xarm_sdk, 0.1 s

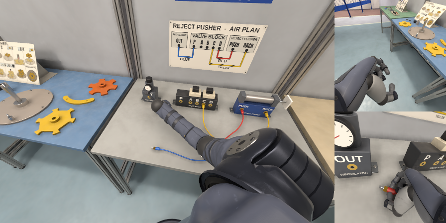R 620 -455 -4, 42 4 -91, 9 -100 0, 2, tips 18 33 105, 19 57 107, 7 44 71, -10 40 63, -21 39 57. L 437 385 238, 28 -52 -81, -82 -57 8, 14, tips 17 -26 107, 17 -68 108, 7 -43 74, -10 -40 66, -21 -39 60. Base. Head -42 45. Camera 110 -54 635, 52 -47 -71, -67 -74 0
right.set_servo_cartesian([620.2, -455.3, -4.1, 179.8, -25.0, 5.4])
right.set_gripper_position(20)
right.move_thumb(18.1, 33.4, 105.3)
right.move_index(18.5, 57.4, 106.7)
right.move_middle(6.7, 43.9, 71.0)
right.move_ring(-9.6, 39.9, 62.9)
right.move_little(-21.1, 38.9, 56.7)
left.set_servo_cartesian([437.2, 384.7, 238.0, 174.2, -35.9, -51.5])
left.set_gripper_position(127)
left.move_thumb(17.0, -26.1, 106.8)
left.move_index(17.3, -67.8, 107.7)
left.move_middle(6.6, -43.1, 73.7)
left.move_ring(-10.0, -39.9, 65.8)
left.move_little(-21.2, -38.6, 59.9)
base.move(0.0, 0.0, 0.0)
head.move(-42.2, 45.2)

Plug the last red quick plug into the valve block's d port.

right.set_servo_cartesian([620.2, -455.8, -5.5, 179.8, -25.0, 5.4])
right.set_gripper_position(0)
right.move_thumb(20.1, 52.4, 95.3)
right.move_index(22.5, 40.5, 96.8)
right.move_middle(6.6, 43.9, 68.6)
right.move_ring(-9.7, 40.0, 60.6)
right.move_little(-20.2, 39.9, 54.3)
left.set_servo_cartesian([437.5, 384.2, 238.0, 174.2, -35.9, -51.5])
left.set_gripper_position(129)
left.move_thumb(17.0, -25.9, 107.0)
left.move_middle(6.6, -43.4, 73.4)
left.move_ring(-10.1, -39.8, 65.8)
left.move_little(-20.9, -38.7, 59.9)
base.move(-0.1, 0.0, 0.0)
head.move(-42.0, 45.2)
